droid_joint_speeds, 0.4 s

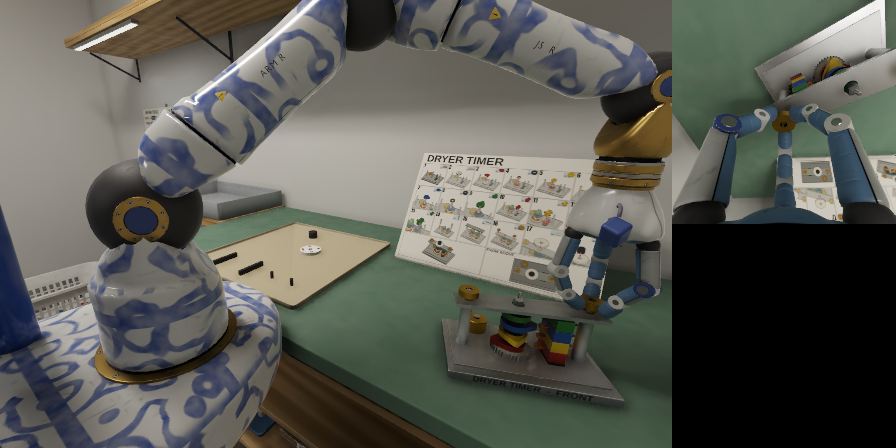R joints 32 43 -34 78 25 66 -124, 386 -437 112, 1 -1 -100, 58 81 0, 21, tips 0 -17 147, 15 7 146, -18 12 147. Torso joints 527. Base. Camera -96 -367 320, 79 55 -29, 57 -82 0

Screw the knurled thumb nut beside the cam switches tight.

[-0.27, 0.15, -0.48, 0.01, 0.38, 0.11, 2.03, 0.96, 0.000, 0.003, -0.003, -0.005, 0.001, -0.001, 0.003, -0.005, -0.002, 0.001, 0.000, 0.000, 0.000]
